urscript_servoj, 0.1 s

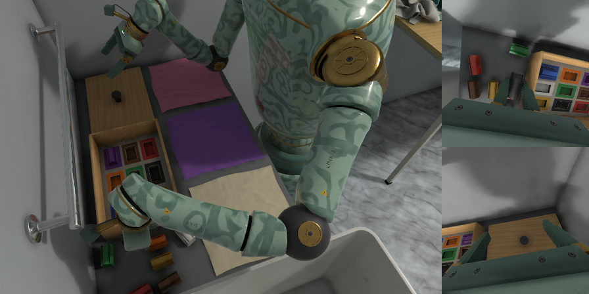R joints 28 3 0 131 143 118 142, 553 -251 177, 76 0 -65, 0 -100 1, 110. L joints 69 46 -55 90 96 -100 62, 604 277 98, 23 -13 -96, -8 -99 11, 25. Torso joints 227. Base. Camera 503 583 782, -21 -55 -81, -94 35 -1
servoj([0.4827, 0.0551, 0.0035, 2.2880, 2.4892, 2.0611, 2.4773]) # right
rq_move(0) # right
servoj([1.2111, 0.7965, -0.9683, 1.5690, 1.6711, -1.7396, 1.0870]) # left
rq_move(196) # left
set_torso([0.227])
set_base([0.000, 0.000, 0.0000])

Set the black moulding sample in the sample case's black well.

servoj([0.4829, 0.0552, 0.0031, 2.2875, 2.4883, 2.0615, 2.4774]) # right
servoj([1.2241, 0.8363, -0.9629, 1.6336, 1.7470, -1.7905, 0.9888]) # left
rq_move(206) # left
set_base([0.000, 0.000, -0.0001])
